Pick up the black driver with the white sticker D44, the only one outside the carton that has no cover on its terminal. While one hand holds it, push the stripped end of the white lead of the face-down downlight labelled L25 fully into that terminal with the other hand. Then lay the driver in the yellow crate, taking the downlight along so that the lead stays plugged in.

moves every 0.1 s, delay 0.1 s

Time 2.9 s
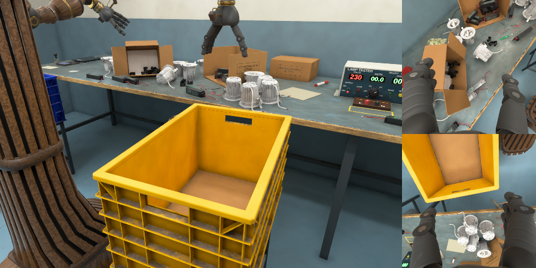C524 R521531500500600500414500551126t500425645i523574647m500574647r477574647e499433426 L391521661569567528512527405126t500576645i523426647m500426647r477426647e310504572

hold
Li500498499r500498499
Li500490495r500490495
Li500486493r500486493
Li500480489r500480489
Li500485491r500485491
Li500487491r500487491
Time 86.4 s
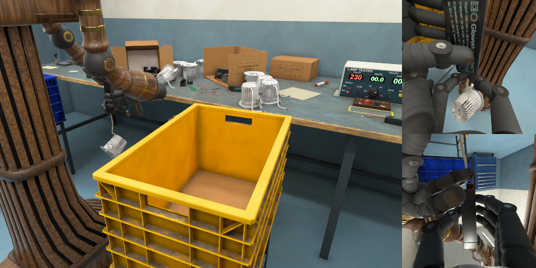C524 R396590550403518516483499401020t500481644i523518646m500518646r477518646e417536475 L393605552504536407400501496000t500507644i523422645m500492647r477420645e350524560

hold
hold
hold
hold
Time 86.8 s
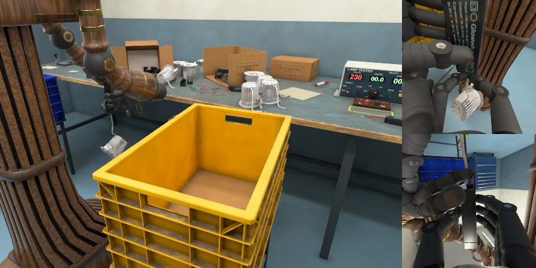C524 R396590550403518516483499401020t500481644i523519646m500518646r477518646e417536476 L393605552504536407400501496000t500507644i523422645m500492647r477420645e350524560

hold
hold
hold
hold
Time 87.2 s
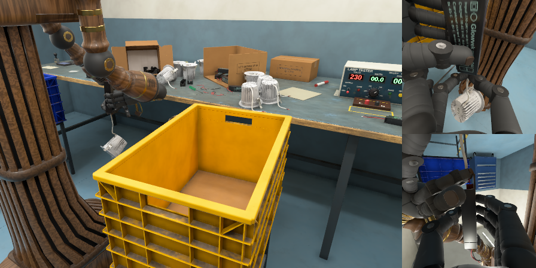C524 R396590550403518516483499401020t500481644i523519646m500518646r477518646e417536476 L393605552504536407400501496000t500507644i523422645m500492647r477420645e350524560

hold
hold
hold
hold
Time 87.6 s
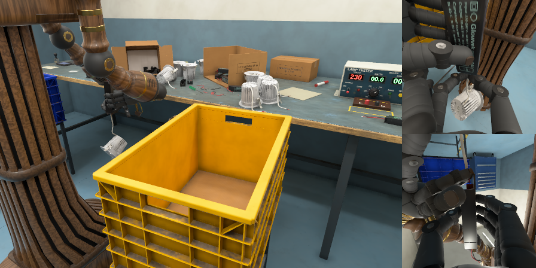C524 R396590550403518516483499401020t500481644i523519646m500518646r477518646e417536476 L393605552504536407400501496000t500507644i523422645m500492647r477420645e350524560

hold
hold
hold
hold
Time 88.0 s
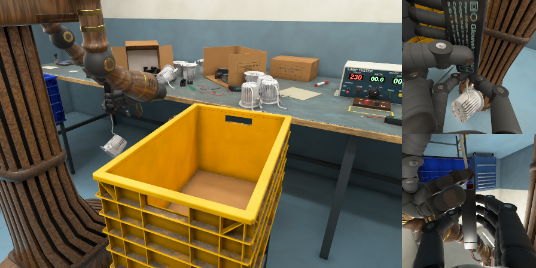C524 R396590550403518516483499401020t500481644i523519646m500518646r477518646e417536476 L393605552504536407400501496000t500507644i523422645m500492647r477420645e350524560

hold
hold
hold
hold
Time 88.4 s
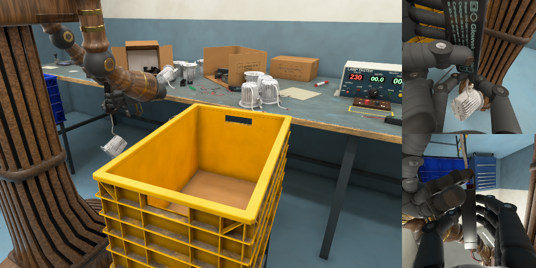C524 R396590550403518516483499401020t500481644i523519646m500518646r477518646e417536476 L393605552504536407400501496000t500507644i523422645m500492647r477420645e350524560

hold
hold
hold
hold
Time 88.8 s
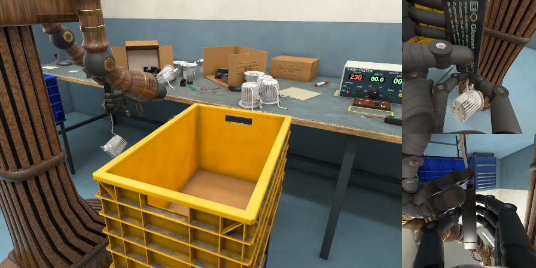C524 R396590550403518516483499401020t500481644i523519646m500518646r477518646e417536476 L393605552504536407400501496000t500507644i523422645m500492647r477420645e350524560

R499504499 L501498500
R500503499 L501499500
R501502499 L501499500
R501501500 L500500500
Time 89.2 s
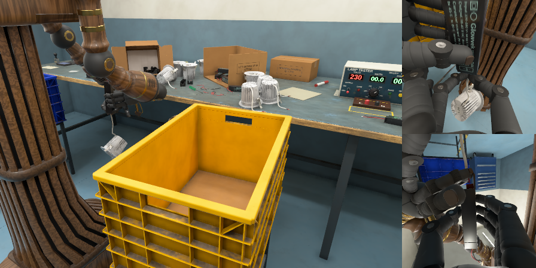C524 R396590550403519516483499401020t500481644i523518646m500518646r477518646e417536475 L393606552504536407400501496000t500507644i523422645m500492647r477420645e351523561

hold
hold
Lt500472482m500545464r500501500
hold
